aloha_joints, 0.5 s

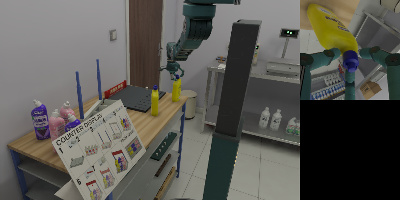R joints 59 54 40 -2 -98 40, 342 -558 199, -15 -59 -79, -8 -79 61, 40, tips 0 -28 153, 24 14 152, -24 14 152. Torso joints 833. Base. Camera -182 970 718, 40 -82 -41, -89 -45 2
[1.023, 0.936, 0.697, -0.027, -1.712, 0.701, 0.27, 0.000, -0.028, 0.153, 0.024, 0.014, 0.152, -0.024, 0.014, 0.152, 0.833, 0.000, 0.000, 0.000]

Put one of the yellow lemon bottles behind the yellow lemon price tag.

[1.024, 0.938, 0.694, -0.026, -1.711, 0.700, 0.08, 0.000, -0.019, 0.153, 0.017, 0.009, 0.153, -0.016, 0.010, 0.152, 0.833, 0.000, 0.000, 0.000]
